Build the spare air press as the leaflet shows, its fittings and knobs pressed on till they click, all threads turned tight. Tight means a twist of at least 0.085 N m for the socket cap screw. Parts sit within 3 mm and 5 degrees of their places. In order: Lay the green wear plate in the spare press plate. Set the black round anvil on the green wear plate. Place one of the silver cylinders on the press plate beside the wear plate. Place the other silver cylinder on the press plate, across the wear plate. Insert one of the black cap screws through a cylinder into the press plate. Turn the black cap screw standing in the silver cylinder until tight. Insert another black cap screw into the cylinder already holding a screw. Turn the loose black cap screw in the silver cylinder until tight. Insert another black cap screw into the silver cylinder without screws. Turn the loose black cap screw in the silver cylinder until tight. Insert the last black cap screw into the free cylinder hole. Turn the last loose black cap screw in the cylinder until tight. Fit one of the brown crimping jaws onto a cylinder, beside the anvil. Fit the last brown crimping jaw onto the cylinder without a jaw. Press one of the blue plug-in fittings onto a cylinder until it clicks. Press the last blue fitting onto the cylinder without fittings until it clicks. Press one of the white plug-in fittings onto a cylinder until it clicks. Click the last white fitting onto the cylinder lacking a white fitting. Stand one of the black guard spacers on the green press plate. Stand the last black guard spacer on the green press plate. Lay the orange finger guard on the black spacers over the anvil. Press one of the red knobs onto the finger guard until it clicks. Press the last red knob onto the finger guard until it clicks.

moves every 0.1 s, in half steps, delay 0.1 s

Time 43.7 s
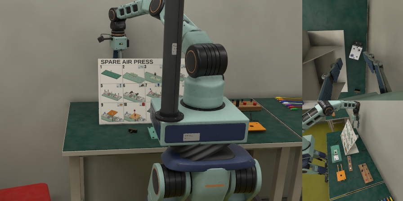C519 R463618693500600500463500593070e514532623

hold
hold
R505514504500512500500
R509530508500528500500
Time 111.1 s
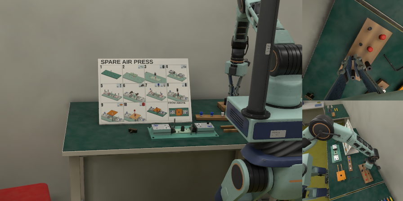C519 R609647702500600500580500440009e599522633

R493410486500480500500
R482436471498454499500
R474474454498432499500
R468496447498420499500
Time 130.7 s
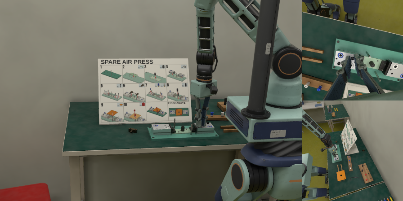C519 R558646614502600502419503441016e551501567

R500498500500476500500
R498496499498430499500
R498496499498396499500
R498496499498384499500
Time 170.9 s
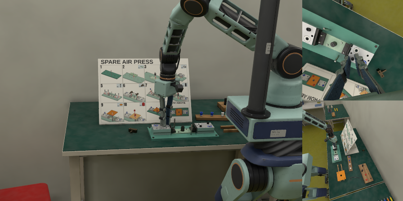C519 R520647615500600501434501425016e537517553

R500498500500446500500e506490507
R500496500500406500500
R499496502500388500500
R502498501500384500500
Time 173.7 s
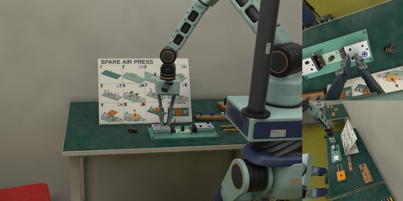C519 R520647615500600500403500478016e568503603

R500500500500388500500
R500500500500396500484
R500500500500438500500
hold
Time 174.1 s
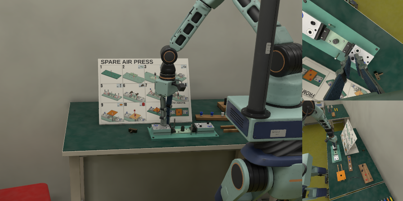C519 R520647614500600500453500412016e573506611

R500500500500498500500
hold
hold
R500500500500512500500
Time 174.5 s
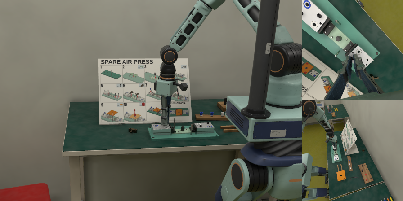C519 R520647614500600500461500408008e574507612

R500500500500554500500
R500500500499596502500
R500500500499612502500
R500500500500616500500
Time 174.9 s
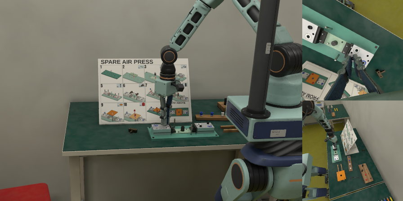C519 R520647614499600500429499429008e572505609

R500500500500614500500e469488456
R500500500500614500500
R500500500500614500500
R500500500500614500500
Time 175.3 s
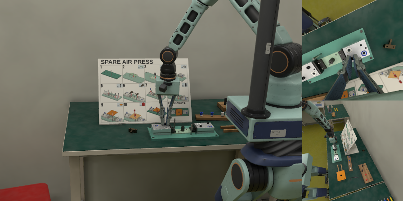C519 R520647614499600500401499510008e566502600

R500500500500614500500
R500500500498614499500
R500502500498614499500
R500502500500616500500e474500458
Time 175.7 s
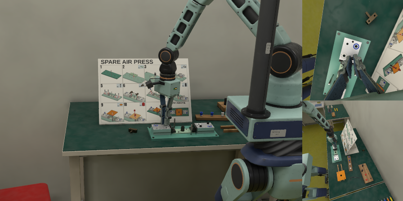C519 R520647615500600500444500583008e561502593

R500502500500614500500
R501502498500614500500
R501502498500616500500
R501502498500614500500
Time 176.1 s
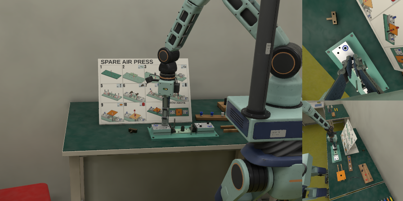C519 R520647615500600500539500592008e555502583

R501502498500616500500e474508458
R501502498500616500500
R501502498500614500500
R501502498500614500500
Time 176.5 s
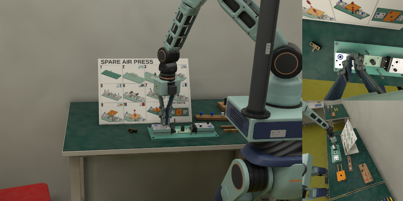C519 R520647615500600501592500539008e551503577

R501502498500616500500
R501502498500614500500e474518458
R501502498500616500500
R501502498500616500500
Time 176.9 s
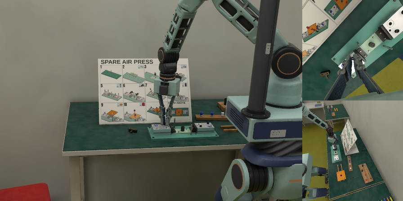C519 R520647615500600501589500454008e546506568

R501502498500616500500
R501504498500614500500e475526461
R501504498500616500500
R501504498500616500500
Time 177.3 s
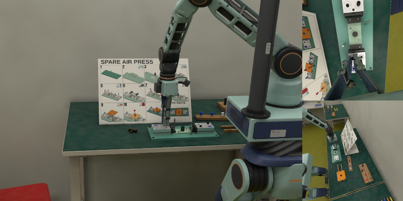C519 R520647615500600501510501401008e540512558

R500504500500616500500e479532463
R500504500500602500500
R500504500500562500500
R500504500500520500500
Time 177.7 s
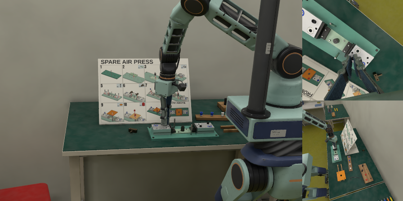C519 R520647615500600501441501420008e537517552

hold
hold
R500500500500500500500
hold
hold
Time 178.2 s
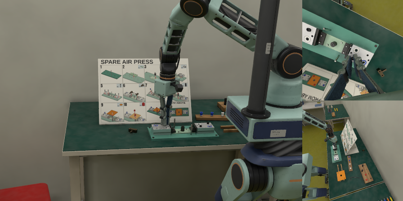C519 R520647615500600501433501426008e537517552

hold
R500500500500500500510
R500500500500500500508
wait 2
R500500500500494500500
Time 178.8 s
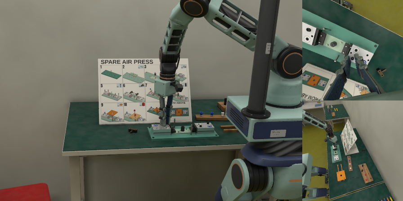C519 R520647615500600501433501426016e537517552

R500500500500454500500
R502500501500410500500
R502498501500390500500
R501498498501386498500e518476529
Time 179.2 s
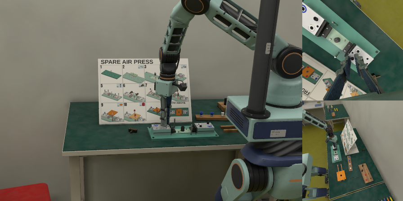C519 R520647615500600501463501407016e538515555

R500498500500384500500
R500500500500382500500e518478534
R500500500500384500500
R498500499500386500500
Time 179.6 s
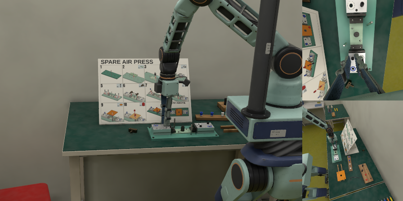C519 R520647615500600501548500412016e543509562

R500500500500384500500
R500500500500384500500
R500498500500386500500
R500498500500386500500
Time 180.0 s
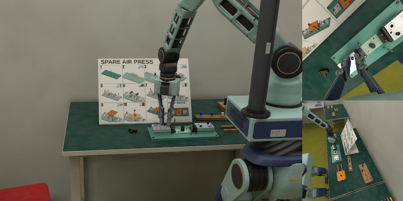C519 R520647615500600500598500480016e548505571

R500500500500388500500
R500500500500386500500e520494530
R500500500501384498500
R500500500501386498500
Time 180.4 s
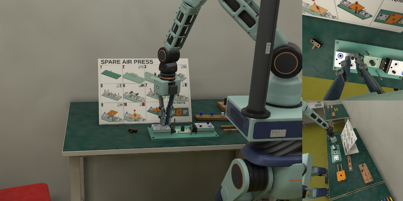C519 R520647615500600500577500563016e553503579

R500500500500386500500
R502500501500386500500
R502500501500384500500
R500500500500386500500
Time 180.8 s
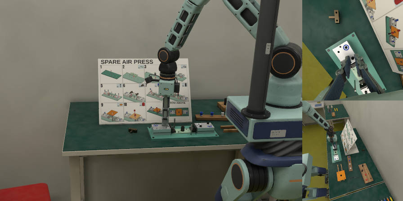C519 R520647615500600500501500600016e557501587

R500500500500386500500
R500500500501384498500
R500500500501386498500
R500500500500386500500e519504532
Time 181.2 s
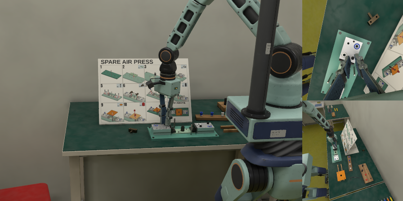C519 R520647615500600500424500565016e563502595

R502502501500386500500
R500504500500384500500
R500504500500386500500
R500502500501388498500
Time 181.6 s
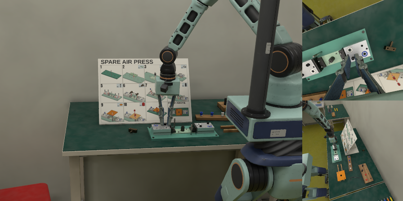C519 R520647614500600500402500482016e567503603

R501500498501386498500
R500500500500390500484
R502500501500428500500
hold
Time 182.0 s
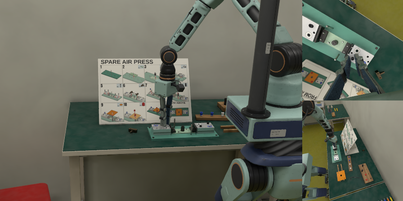C519 R520647614500600500448500414014e573506611

R500500500500496500500
hold
hold
R500500500500508500500
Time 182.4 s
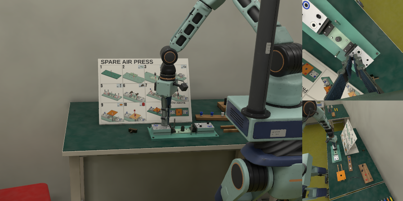C519 R520647614500600500460500409008e574507612

R500500500500546500500
R500500500500590500500e477486466
R500500500499610502500
R500500500500616500500
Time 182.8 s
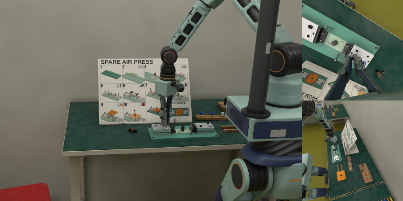C519 R520647614500600500430500428008e571505609

R500500500500616500500
R502500501500614500500
R502500501500614500500e471492457
R502500501500618500500
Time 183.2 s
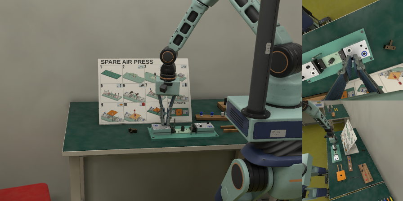C519 R520647614499600500402499519008e565502599

R502500501501618498500
R502500501498614499500
R502500501500616500500
R502500501500616500500
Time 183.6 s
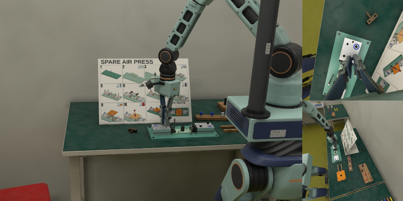C519 R520647615499600500444500583008e561502593

R503502499498614499500
R503502499498616499500
R503502499501616498500e470506454
R503502499501616498500
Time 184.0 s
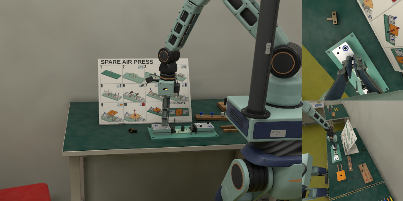C519 R520647615499600500529500596008e556502586

R503502499498614499500
R503502499498614499500
R501502498498616499500e473512456
R501502498500616500500
